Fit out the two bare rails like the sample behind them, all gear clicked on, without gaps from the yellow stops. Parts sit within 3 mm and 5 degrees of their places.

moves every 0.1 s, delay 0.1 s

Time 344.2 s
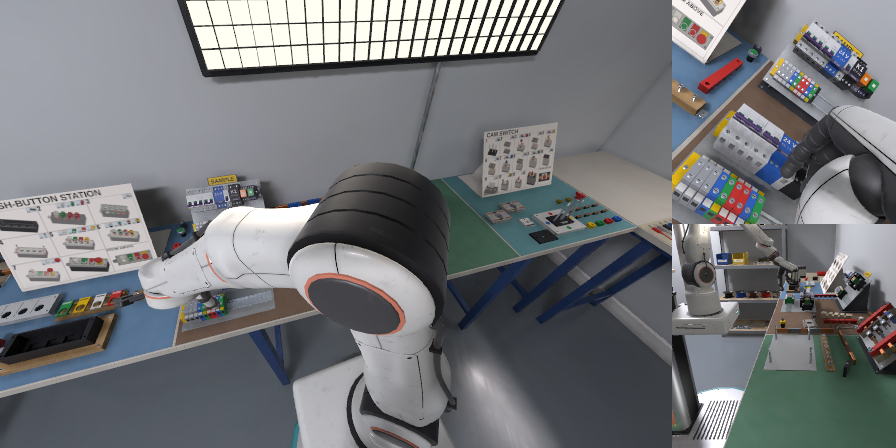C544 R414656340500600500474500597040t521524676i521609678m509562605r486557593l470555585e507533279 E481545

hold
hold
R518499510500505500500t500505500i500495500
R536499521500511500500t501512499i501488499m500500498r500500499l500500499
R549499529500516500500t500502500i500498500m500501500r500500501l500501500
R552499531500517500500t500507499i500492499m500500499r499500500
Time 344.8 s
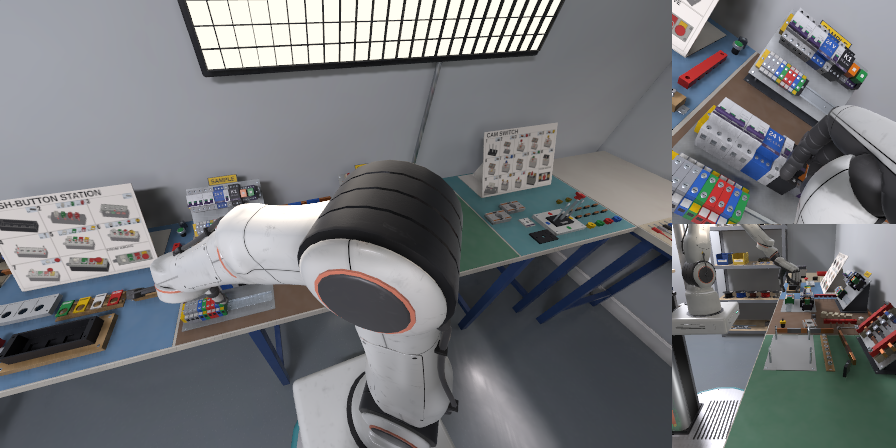C544 R421656345500600500482500598033t521528676i522604678m509562605r486557593l470555584e510532279 E481545

R554499532500518500500t499497501i499503501m500500501r500500501l500500501
R555500532500518499500m500500501
R556500533501519499500
R554499532501519499500i500501500
R556499533501519499500
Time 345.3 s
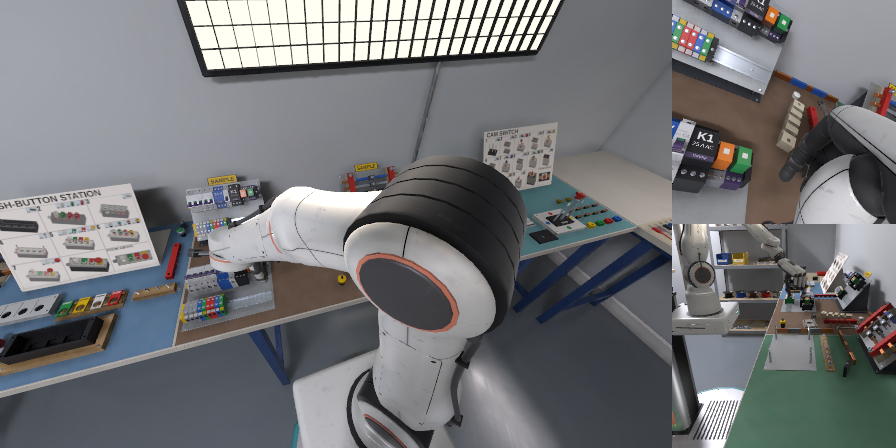C544 R450656362499600499515501599032t521529677i521604679m509562605r486557594l470555585e518531278 E481545

R555500532501518498500
R555500532501518498500
R554499532501518498500
R554499532501518499500
R554499533501518499500
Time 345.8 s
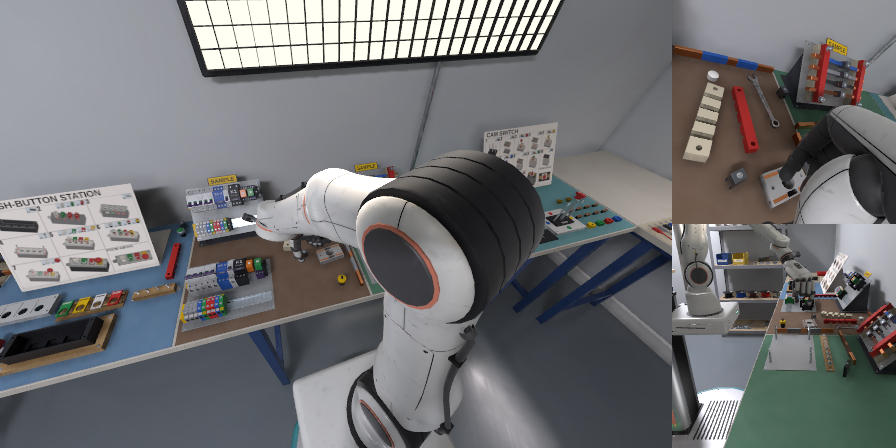C544 R480656380499600499548501588033t521529677i521604678m509562605r486557594l470555585e520531281 E481545

R555500532501519498500
R554499532501519498500
R555499533501518498500
R556499533501518498500
R554500532501519499500
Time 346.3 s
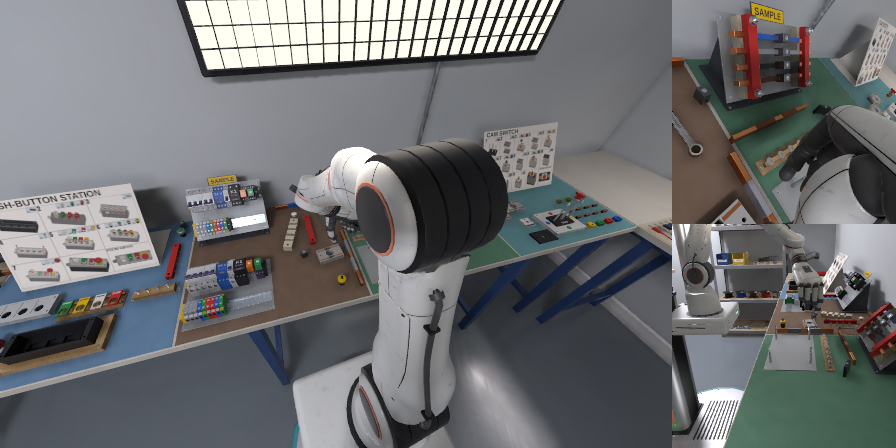C544 R509656398499600499575502566033t521529677i521604678m509562605r486557594l470555585e519533292 E481545

R554500532501519499500
R555499533501518498500
R556499533501518498500
R554499532501518498500
R554499532501518498500
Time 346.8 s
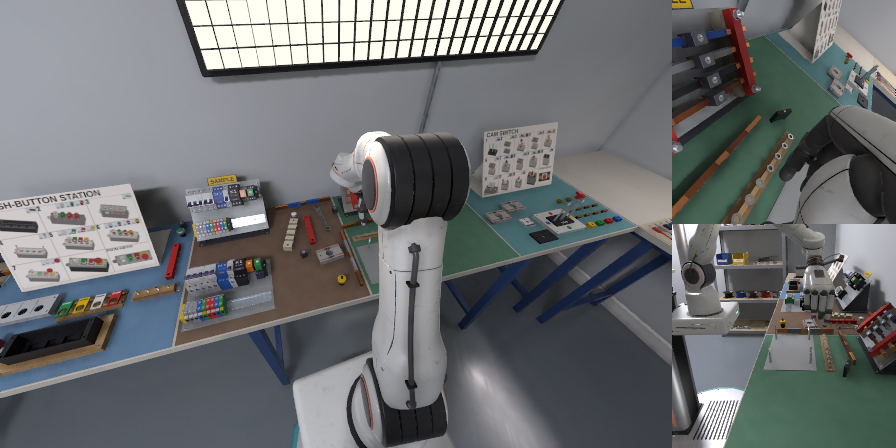C544 R539656415498600499593502537033t521529677i521604678m509562605r486557594l470555585e522539310 E481545

R554499532501518499500
R554500532501518499500
R555500532501518498500
R552500531501518498500
R546499527501516499500
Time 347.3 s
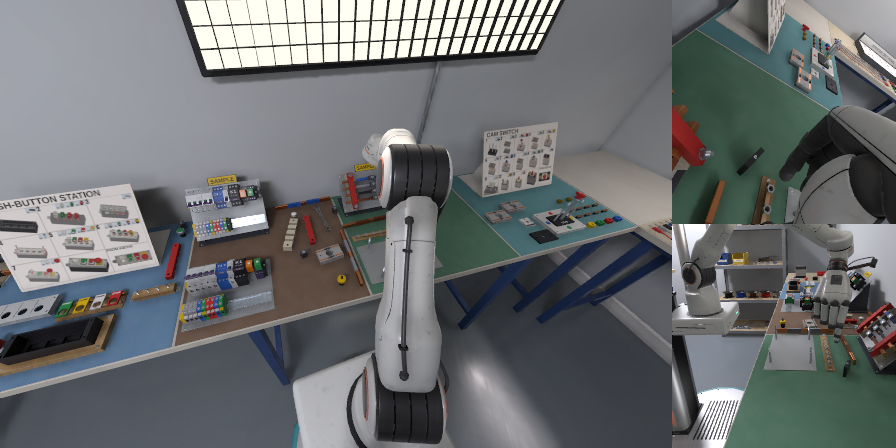C544 R569656433499600499600501503033t521529677i521604678m509562605r486557594l470555585e531554331 E481545

R538499522501512499500
R523499513501507499500
hold
hold
hold
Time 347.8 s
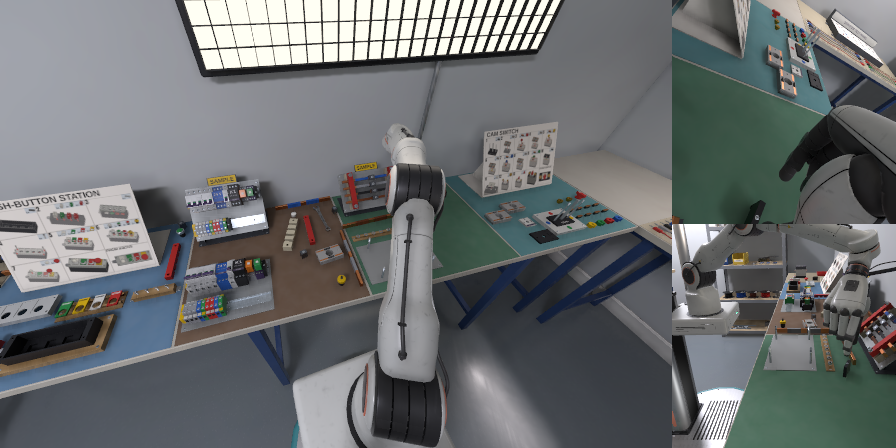C544 R585656443499600499599501484033t521529677i521604678m509562605r486557594l470555585e538569343 E481545

hold
hold
hold
R498498499
hold
hold
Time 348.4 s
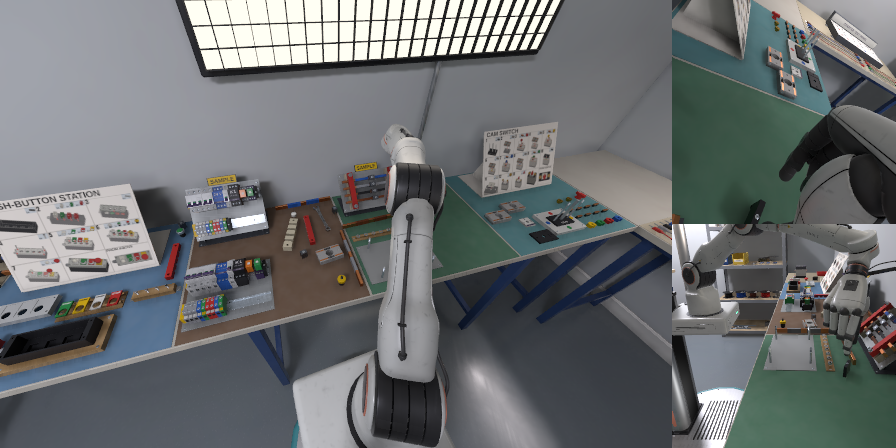C544 R585656443500600500599500484033t521529677i521604678m509562605r486557594l470555585e537569343 E481545

hold
R499510496500501500500
R497522494
R497530495
R498530496
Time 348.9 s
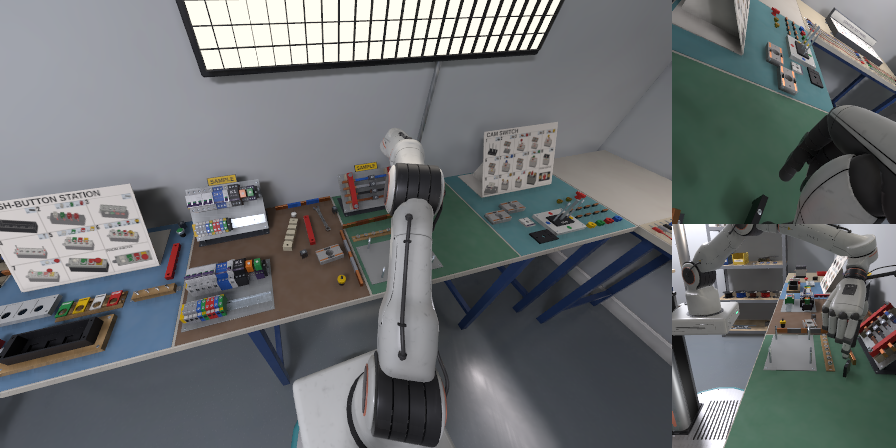C544 R584661442500600500599500483033t521529677i521604678m509562605r486557594l470555585e537569343 E481545

R499525497
R500517499
R500509499
hold
hold
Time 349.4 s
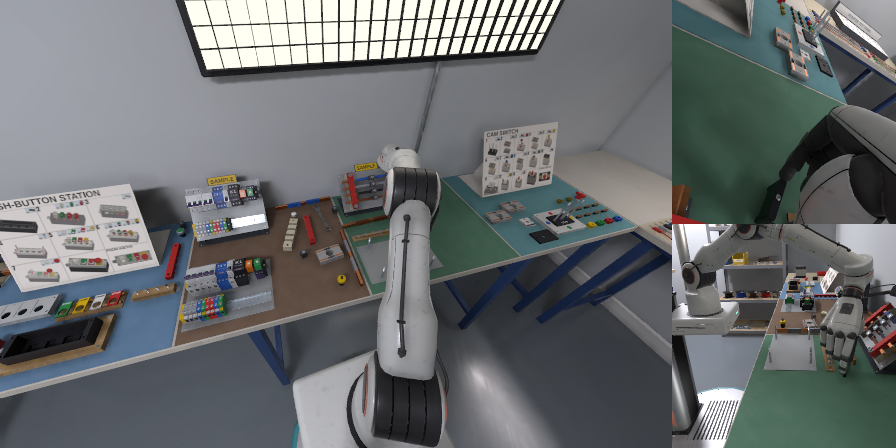C544 R584673441500600500599500483033t521529677i521604678m509562605r486557594l470555585e537573345 E481545

hold
hold
Rt501506500i500494500
hold
Rt500506500i500494500
Rt500501500i500498500
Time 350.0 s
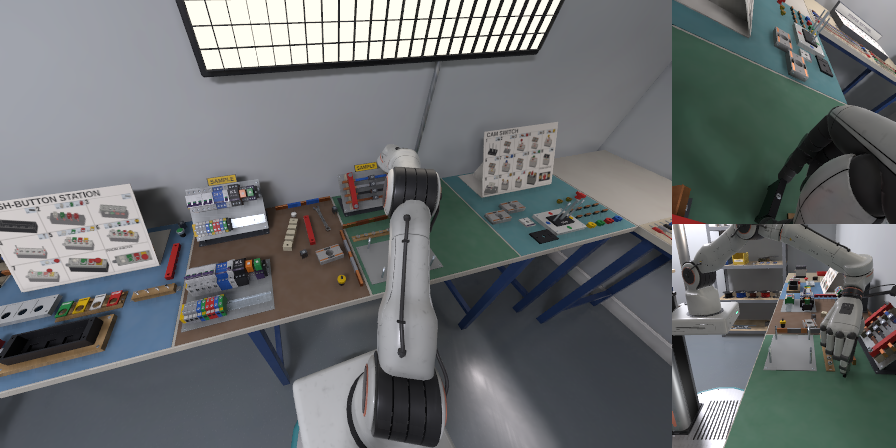C544 R584673441500600500599500483026t521533677i522600679m509562605r486557594l470555585e537572345 E481545

Rt500504499i500494499m500500499r500500499l501500499
Rt501508498i501490498m500500496r500500496l501500496
Rt501511497i501488497m500499495
Rm500500495r500500496l501501496
Rt500512498i501488498m500500495r500500496l501501496
Ri501489498m500500496r500500496
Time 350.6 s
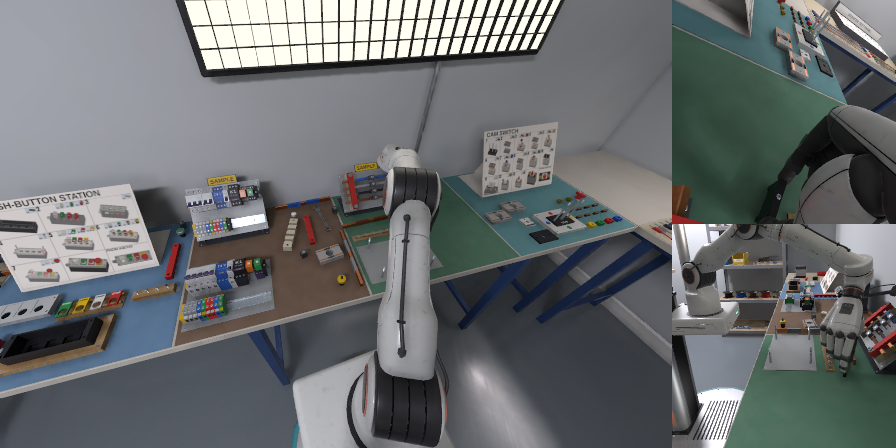C544 R584673441500600500599500483025t522534676i522598678m509562600r486557589l470556581e537572345 E481545

Rm500500496r500501496l500501497
Rm500500496r499501496l500501497
hold
R500489498t501511498m500500496r499501496l500501497
R500470498
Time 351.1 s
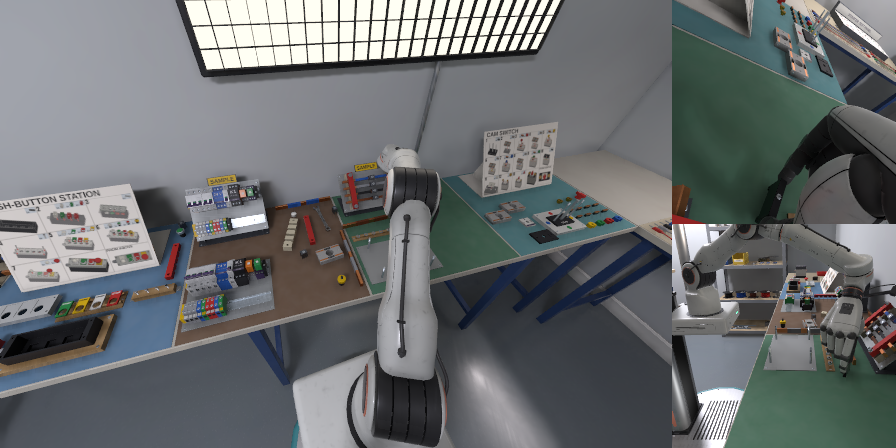C544 R584673441500600500599500483025t521534677i521598678m509562594r486557584l470558576e537572345 E481545

R496453496500499500500m500501497l500501497
R488446492500497500500m500502498r500502498l500501498
R475454485500492500500
R462472477500487500500
R453488470500484500500m500500499r499502499
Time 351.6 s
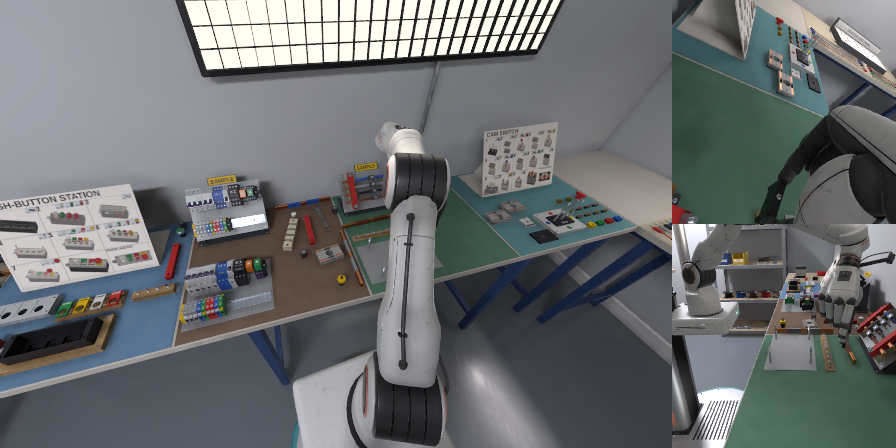C544 R576650437500600501600500492026t521534677i521598678m509564590r486559580l469559572e534560336 E481545

R448495467499482500500
R448498467499482500500
R447499467500482500500
R448499467500482501500
R449499467499482501500
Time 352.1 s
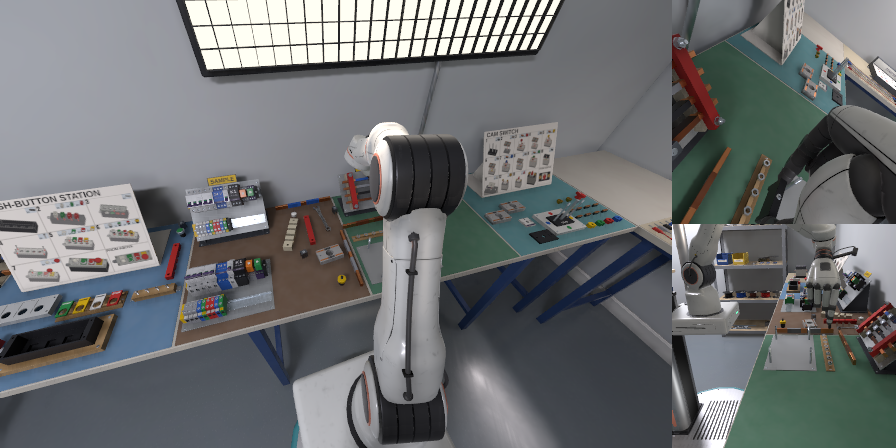C544 R548648420501600501597499526025t521534677i521598678m509564589r485561579l469559572e525541314 E481545

R449500467499482501500
R449499468499482501500
R448499468499482501500
R448499468499482501500
R447499468499482501500
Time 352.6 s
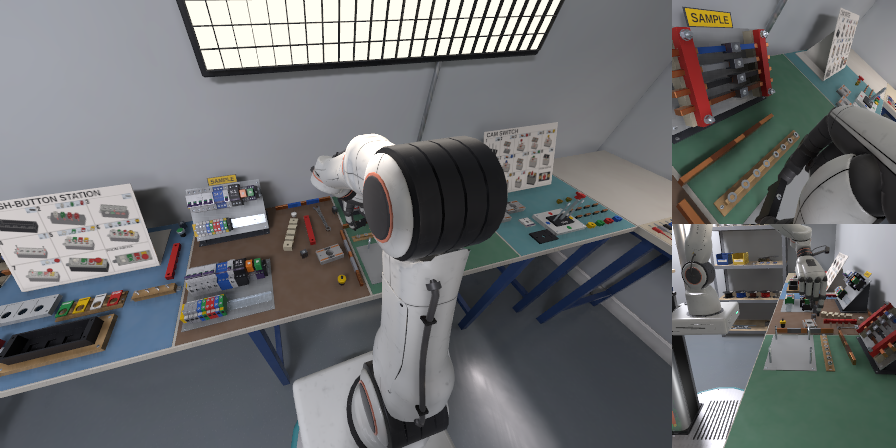C544 R519648402501600501582498558025t521534677i521598678m509564589r485561579l469559572e521533294 E481545

R448499468499482502500
R448500468499481502500
R448500468499481501500
R447499468499481501500
R448499469498482502500
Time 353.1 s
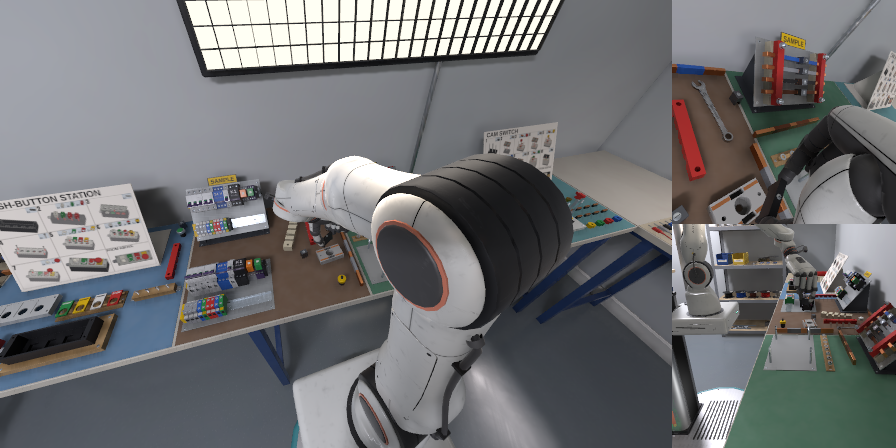C544 R491648384502600501557498582025t521534677i521598678m509564589r485561579l469559572e522531280 E481545

R448499469498482502500
R448499468499481502500
R448499469499481501500
R448499469499482501500
R447499469498482502500
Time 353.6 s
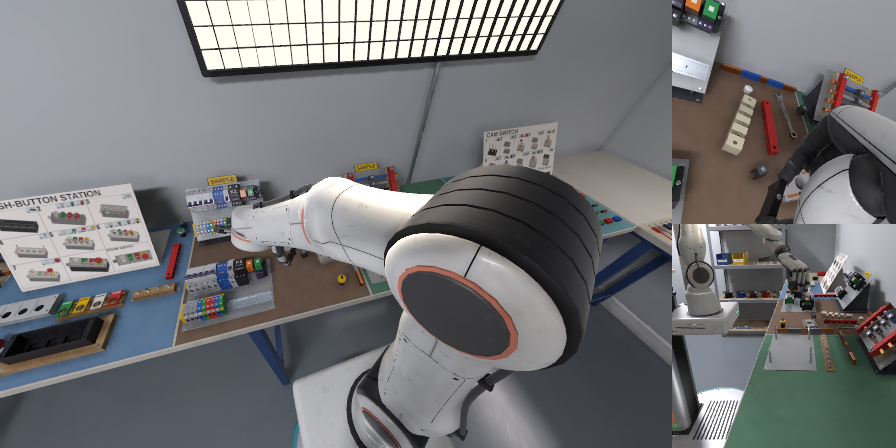C544 R462648367502600501525498597025t521534677i521598678m509564589r485561579l469559572e524530274 E481545

R448499469498481502500
R448499469499481501500
R447499468499481501500
R448504469499482502500
R451515472498483502500
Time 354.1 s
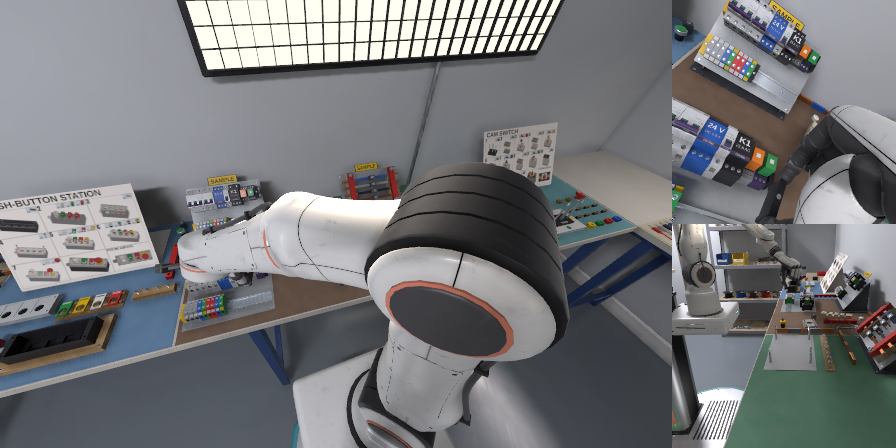C544 R433648349501600501490499599025t521534677i521598678m509564589r485561579l469559572e521531275 E481545

R462525479498487502500
R479533488499493502500
R492529496499497502500
R498514500
R500502501500500501500
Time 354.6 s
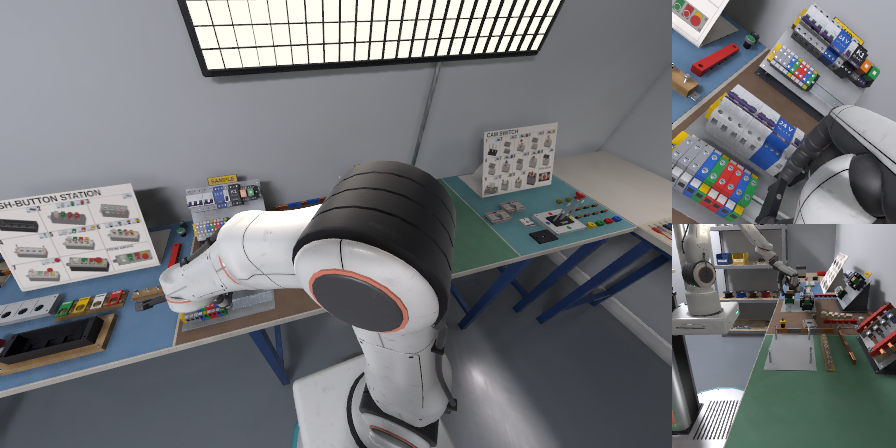C544 R420662341501600500474500596025t521534677i521598678m509564589r485561579l469559572e508533279 E481545

hold
hold
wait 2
R502500502
hold
hold
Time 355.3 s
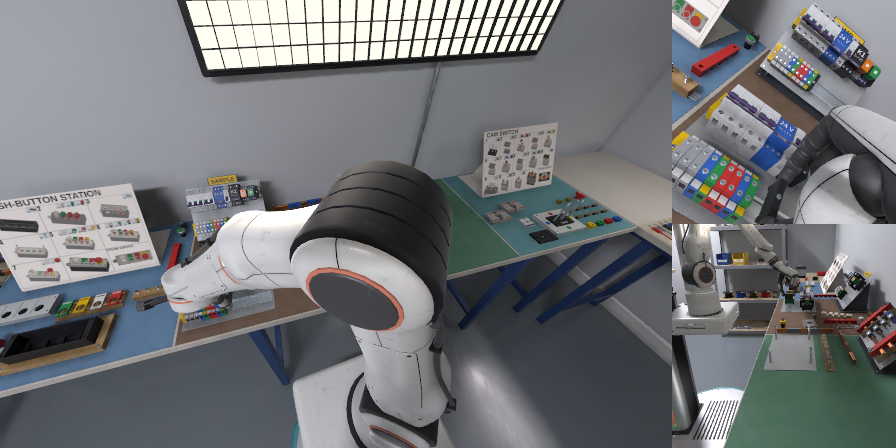C544 R420662341500600500474500597025t521534677i521598678m509564589r485561579l469559572e508533279 E481545

hold
Rt501514497i502486497m500500501
Rt502523495i503477494m500500502r500500501l501499501
Rt503528493i504472492m500500501l501500501
Rt503529493i504472492
Ri504471491m500500499r500501499l500500499
Rt502528492l500500499
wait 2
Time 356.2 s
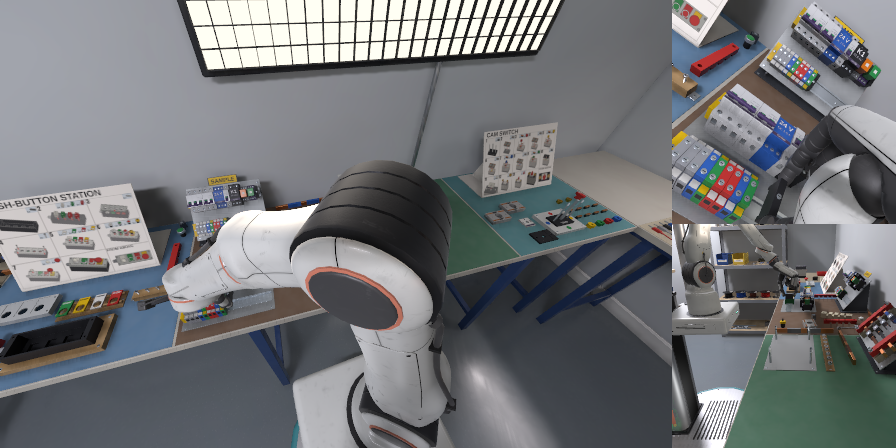C544 R420663341500600500474500597024t521535677i521598678m509564590r486561580l469559572e508533280 E481545

R501499499
hold
hold
hold
R497507499499500502500
R493514499
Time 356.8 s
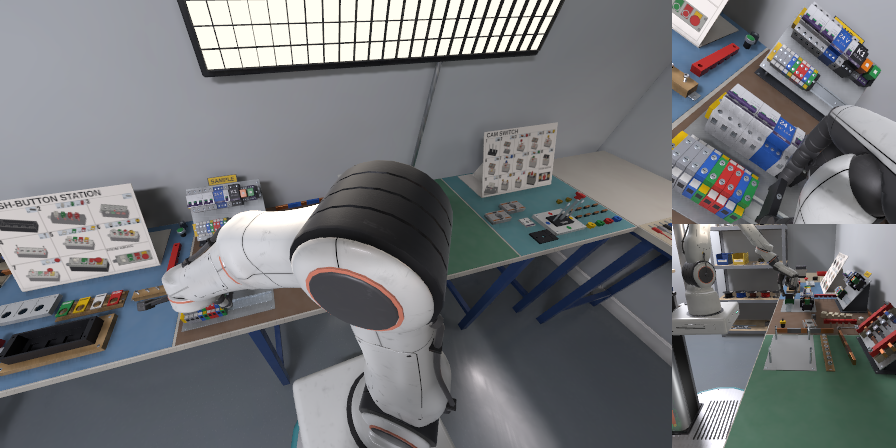C544 R420663341500600500474500597024t521535677i521598678m509564589r486561580l468559572e508533279 E481545

R493517499499500502500
R495514499
R499510500
R500507500
R501506500
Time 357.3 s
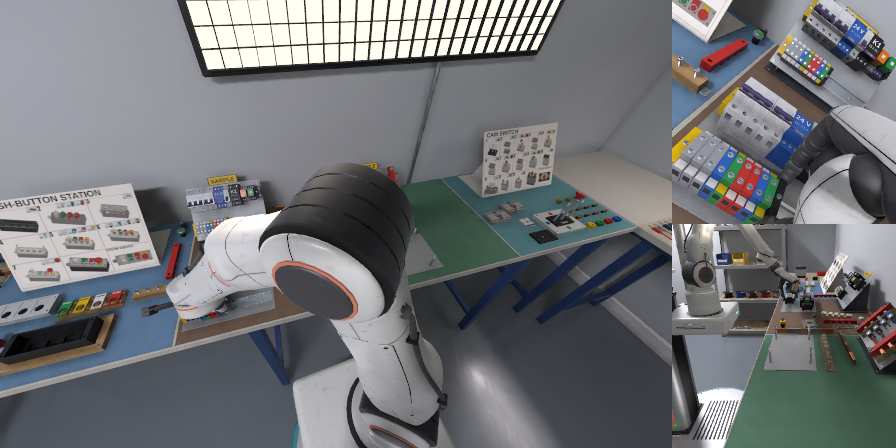C544 R416671341498600499474501596024t521535677i521598678m509564589r486561580l468559572e501535282 E481545

R501505500
hold
hold
R502505500t503534490i506468490
R502509500t504541487i507462487
R502511500t504542486i507461486
